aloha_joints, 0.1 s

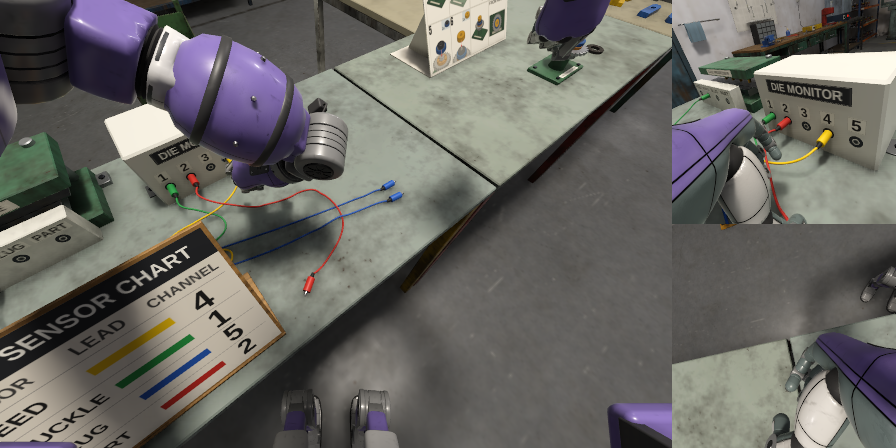R joints 140 48 -105 92 -99 93 50, 598 -315 320, 80 -31 -51, -57 -13 -81, 16, tips 17 25 106, 17 68 108, 6 43 74, -10 40 66. L joints 123 14 -128 102 -108 99 11, 501 153 81, 39 15 -91, 7 -99 -14, 42, tips 15 -8 119, 15 -86 119, 6 -44 74, -10 -40 66. Torso joints 439. Base. Head 0 59. Camera 151 0 487, 51 0 -86, 0 -100 0
[2.155, 0.247, -2.238, 1.783, -1.890, 1.736, 0.187, 0.44, 0.015, -0.008, 0.119, 0.015, -0.086, 0.119, 0.006, -0.044, 0.074, -0.010, -0.040, 0.066, 2.446, 0.829, -1.829, 1.609, -1.733, 1.625, 0.867, 0.16, 0.017, 0.025, 0.106, 0.017, 0.068, 0.108, 0.006, 0.043, 0.074, -0.010, 0.040, 0.066, 0.439, 0.000, 0.000, 0.000, 0.001, 1.031]

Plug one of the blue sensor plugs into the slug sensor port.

[2.162, 0.197, -2.226, 1.831, -1.950, 1.706, 0.153, 0.44, 0.014, -0.008, 0.118, 0.015, -0.086, 0.120, 0.006, -0.044, 0.074, -0.010, -0.040, 0.066, 2.446, 0.829, -1.829, 1.609, -1.733, 1.624, 0.867, 0.16, 0.017, 0.025, 0.106, 0.017, 0.068, 0.108, 0.006, 0.044, 0.074, -0.010, 0.041, 0.066, 0.439, 0.000, 0.000, 0.000, 0.002, 1.031]
